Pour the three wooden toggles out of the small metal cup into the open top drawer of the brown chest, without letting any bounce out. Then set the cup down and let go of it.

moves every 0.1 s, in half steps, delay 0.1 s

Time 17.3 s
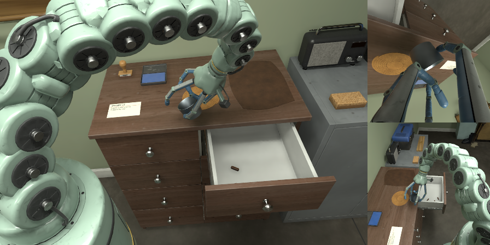C546 R492648409453584526424446537111t500542612i537488696m542558691r458558691l463488696e501548359

R417512548515502532500
R423518544517502534500
R438526538516502536500
R453536529515502534500
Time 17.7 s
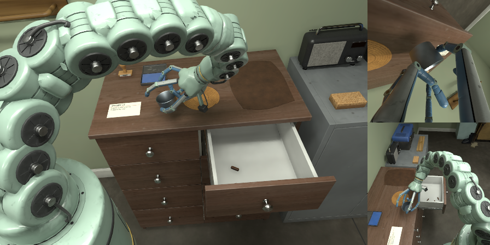C546 R474650420435567535440426531111t500542612i537488696m542558691r458558691l463488696e500558364

R470544517513502527500
R485550507512502521500
R496546502507502513500
R498536500
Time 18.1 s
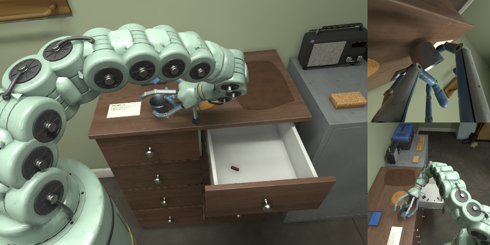C546 R468659423424551541455414524111t500542612i537488696m542558691r458558691l463488696e501578368

R500518500
R500508500
hold
hold
